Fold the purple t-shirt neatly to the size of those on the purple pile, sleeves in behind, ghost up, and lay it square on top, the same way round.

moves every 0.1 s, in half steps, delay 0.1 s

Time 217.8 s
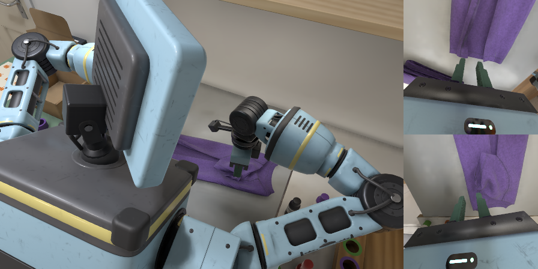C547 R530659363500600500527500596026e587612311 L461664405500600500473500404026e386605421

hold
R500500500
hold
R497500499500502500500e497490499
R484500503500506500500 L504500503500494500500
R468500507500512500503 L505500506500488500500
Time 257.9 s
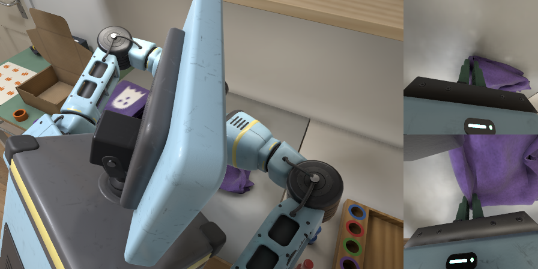C547 R505674373500600500596500473009e556611316 L512675402500600500596500473008e441603429

R514464497 L513464496
R516462497 L515462495
R515462495 L516462497
R518462496 L518462496
R520462495e505476484 L517462494
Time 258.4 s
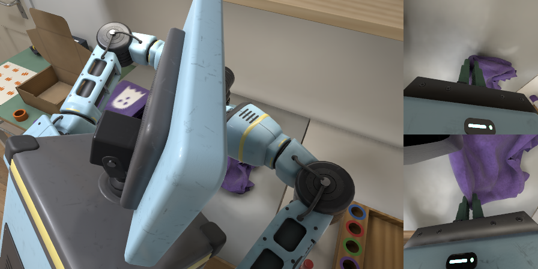C547 R509664372500600500596500473009e558606313 L515665401500600500596500473008e443599427

R522462489500496500500 L515462490500496500500
R522462485500492500500 L514462487500492500500
R522464480500490500500 L514462482500490500500
R525464479499486498500 L512462479500488500500
R525464474499484498500 L506466477500484500500
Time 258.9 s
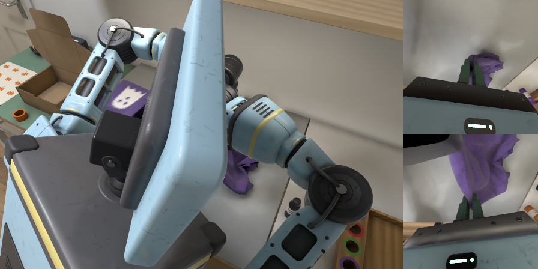C547 R514654368500600501598500478009e561602307 L519655398500600500598500478008e447594423

R524464472498482501500 L503466474500480500500
R523466471498478501500 L501466470500478500500
R523470469500476500500 L498468468500476500500
R522472467499474498500 L493470468500474500500e505490491
R518474469499476498500 L490474467498476501500e504494494
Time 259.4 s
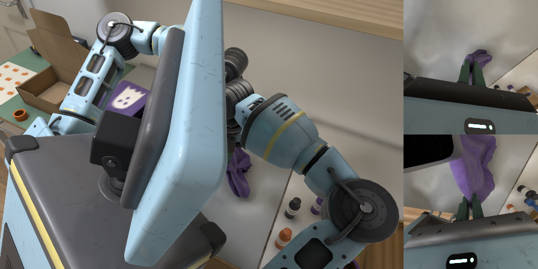C547 R520645361500600500600500496009e566599299 L520646391500600500600500496008e448588419

R511484481500484500500 L495486480498484501500e502494495
R504494494 L499494494e501496497
L500500500
hold
hold
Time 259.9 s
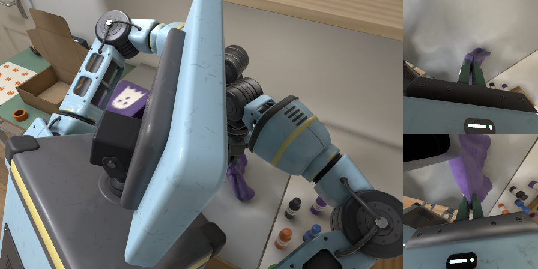C547 R523641356500600500600500508009e568599295 L519642386500600500600500508008e449587418

hold
R500500500500498500500
hold
R501498497500498500500 L498498496500498500500
R505490487500488500500 L492490484500488500500e502500499
R510480475500476500500 L487482469500476500500e504500498
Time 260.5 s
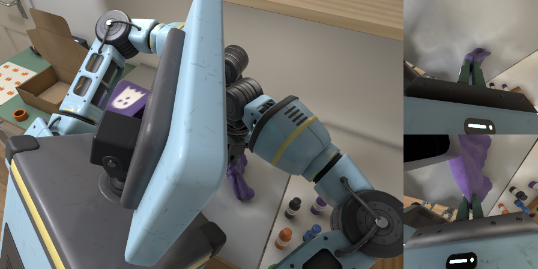C547 R523641356500600500600500509009e568599295 L519642386500600499600500510008e449587418

R512478470500472500500 L483478461500470500500e502492495
R509480469500470500500 L481480460501470502500
R508482471499472498500 L478482464500472500500
R505484473500472500500e507494479 L478484464500472500500
R502486477500472500500 L478486464500472500500
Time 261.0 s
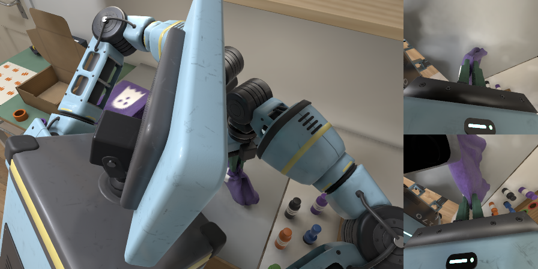C547 R526636348500600500594500534009e571599290 L514636376500600500594500535008e448584417

R502488477500474500500 L477488462498474501500
R501490479500476500500 L479490466498476501500
R500492482500476500500 L479492470498478501500
R499492485500478500500e500494491 L480494472500480500500
R498494487499482498500e500488487 L483494475500482500500
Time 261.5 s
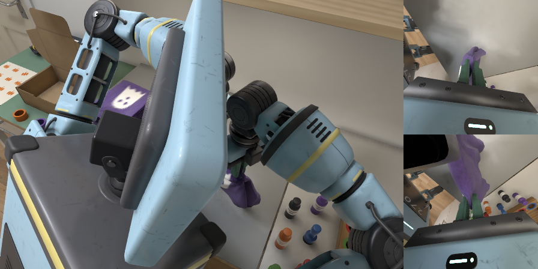C547 R526633342500600500583500555009e573599286 L508634367500600500584500555008e446579413

R498496487499486498500e498486487 L488494479500484500500
R499496489500488500500e498488487 L489496483498488501500
R499496494501490502500e500492491 L492498488500492500500e494484487
R499498498 L496498493501494502500e493480486
R500498500500498500500 L498498496
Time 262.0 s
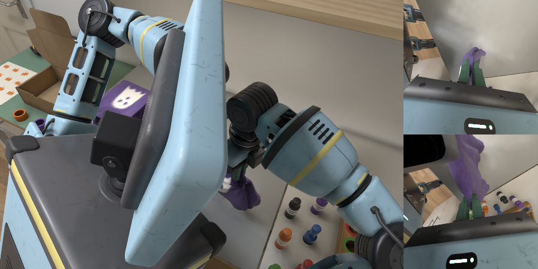C547 R525632340500600500577500564008e573596282 L505633362500600500577500564008e444575410

R500500500 L499500498500498500500
hold
R500500500
hold
hold
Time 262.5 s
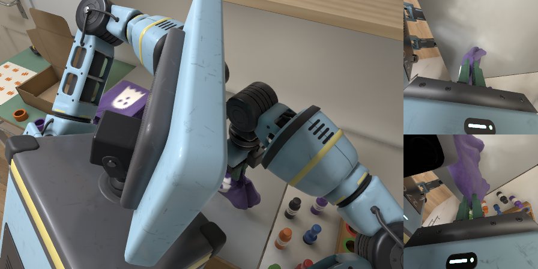C547 R525632340500600500576500565008e573596282 L504632362500600500576500565008e444573409

hold
hold
hold
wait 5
B500501501
B499504503
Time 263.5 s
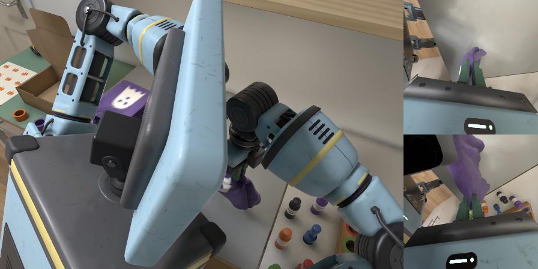C547 R525632340500600500576500564008e573596282 L504632362500600500576500565008e444573409

B497508505
B495512508
B494516511
B493519514
L499500503 B491522516
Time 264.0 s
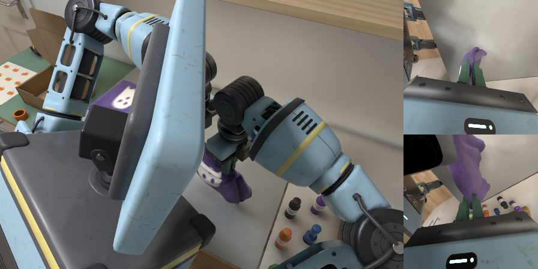C547 R518632345500600500575500567008e569596288 L497632366500600500574500567008e437573412

B490525519
B489529521
B488531522
B487533524
B486535525
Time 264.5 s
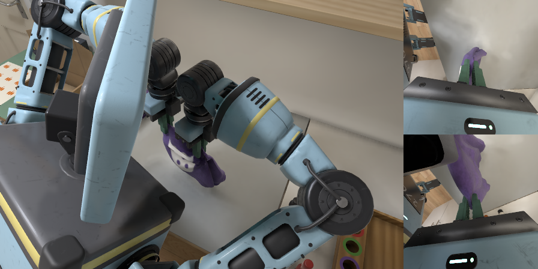C547 R500632358500600500569500572008e555596304 L477632378500600500569500572008e415573418

B485537526
B485537527
B485537528
B485538528
B485538527
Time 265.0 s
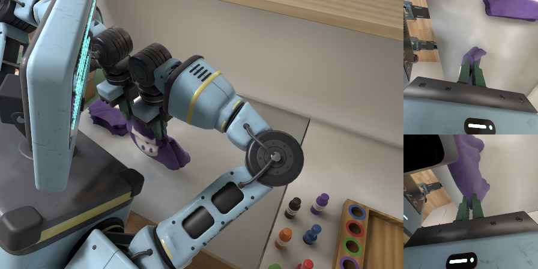C547 R474632372500600500562500579008e535596324 L449632390500600500561500579008e383573423

B485538527
B485537527
B486536526
B487534525
B487532523
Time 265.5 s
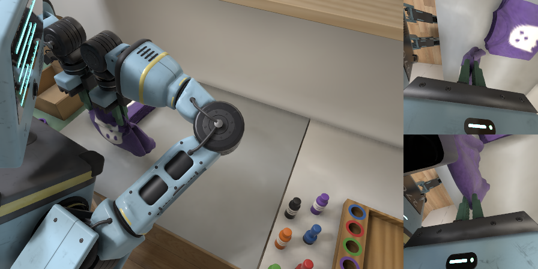C547 R446632384500600500553500585008e512596342 L420632399500600500553500585007e351573426

B488529521
B489527519
B491524517
B492521515
B494517513
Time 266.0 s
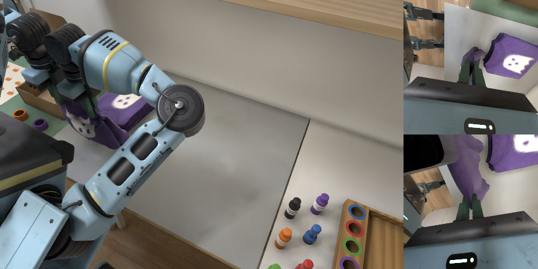C547 R425632391500600500547500588008e493596355 L398632404500600500547500588007e326573425

B495513510
B496510507
B497506504
hold
hold
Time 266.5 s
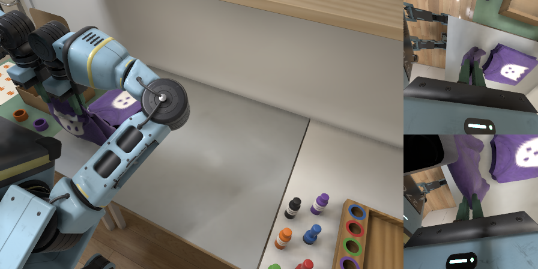C547 R417632393500600500544500590008e484596359 L389632405500600500544500590007e315573425

hold
hold
hold
hold
hold
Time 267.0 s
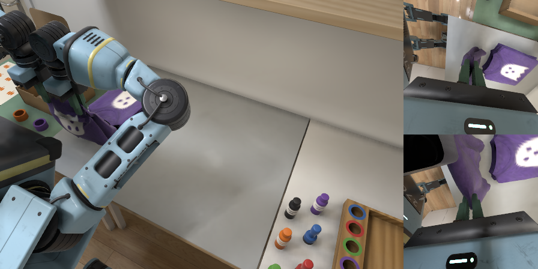C547 R418632393500600500545500590008e484596359 L390632405500600500544500590007e315573424

hold
hold
hold
hold
hold
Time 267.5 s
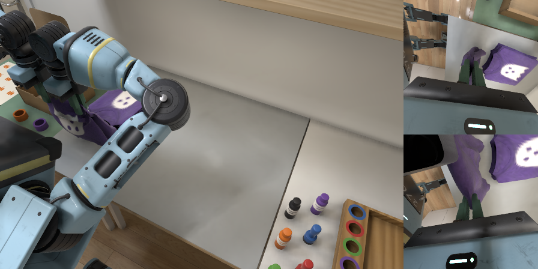C547 R418632393500600500545500590008e484596359 L390632405500600500544500590007e315573424

hold
hold
hold
R499502503500500500500 L500502504500500500500
R498506505 L501504506500502500500
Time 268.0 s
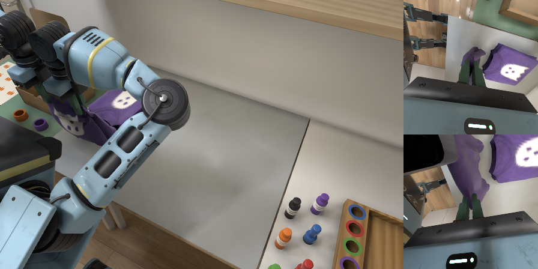C547 R418632393500600500545500590008e484596359 L390632405500600500544500590007e315573424

R499508507500502500500 L501506511501504502500
R500506509501504502500 L502506513501504502500e504516513
R501506511501504502500 L503506514501504502500e505522520
R500506513501504502500 L503506519e504522518
R502506517501504502500 L503506521501504502500
